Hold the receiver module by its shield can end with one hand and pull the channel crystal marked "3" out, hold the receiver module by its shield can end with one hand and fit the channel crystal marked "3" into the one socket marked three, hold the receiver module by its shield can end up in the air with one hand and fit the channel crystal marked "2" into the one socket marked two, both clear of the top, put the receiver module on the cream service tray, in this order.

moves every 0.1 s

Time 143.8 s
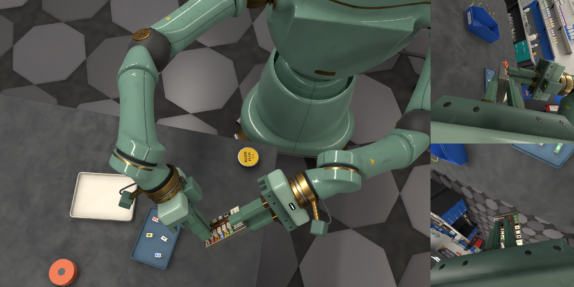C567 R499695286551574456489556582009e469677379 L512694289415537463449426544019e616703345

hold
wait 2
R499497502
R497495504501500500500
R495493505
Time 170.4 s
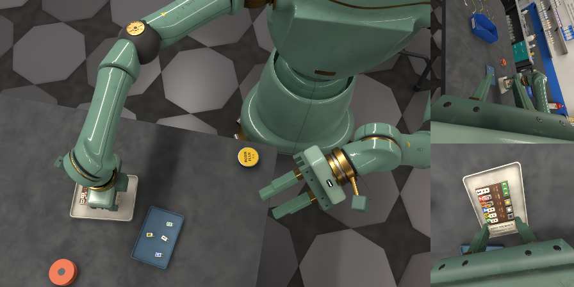C567 R446728315499600500507501600054e463679386 L528685297415536462449426544045e629707342

hold
hold
R500499500
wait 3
R501500501
R502501501500499500500
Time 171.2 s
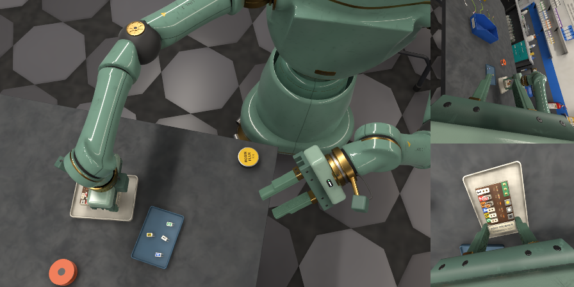C567 R446729315500600499507501600054e463679386 L528685297415536462449426544045e629707342

R502503501
R502503502501499500500
R501503502501499500500
R501503501
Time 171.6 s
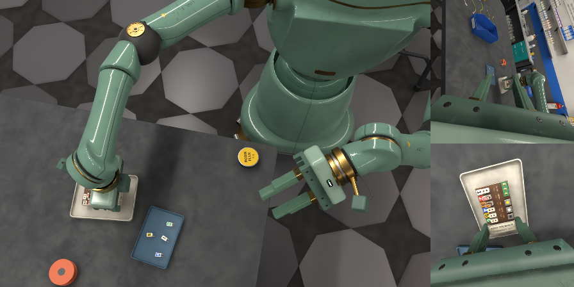C567 R446731316500600500506500600054e463680386 L528685297415536462449426544045e629707342

R501504501500499500500
R501503501
R500502501
R500502500
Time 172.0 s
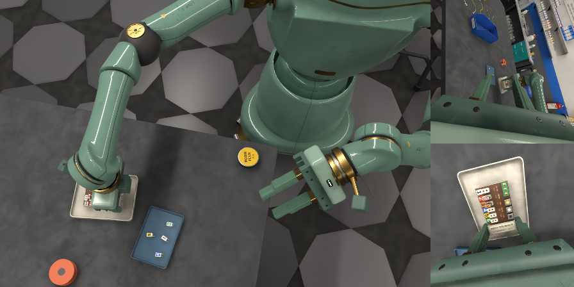C567 R446732316500600500505500600054e463681386 L528685297415536462449426544045e629707342

R500502500
R500502501
R500501501
R500501501
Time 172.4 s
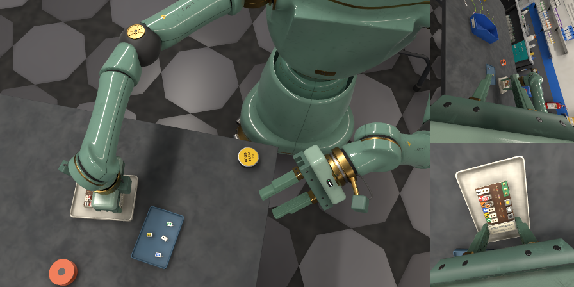C567 R446733316500600500505500600054e463681386 L528685297415536462449426544045e629707342

R501501500
R501502501
R500502501
R500499501
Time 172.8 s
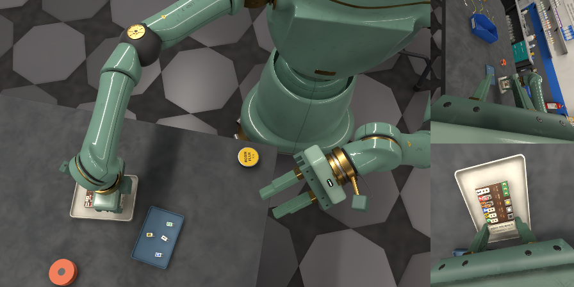C567 R446734316500600500505500600054e463681386 L528685297415536462449426544045e629707342

hold
hold
hold
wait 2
R500499501500500500513
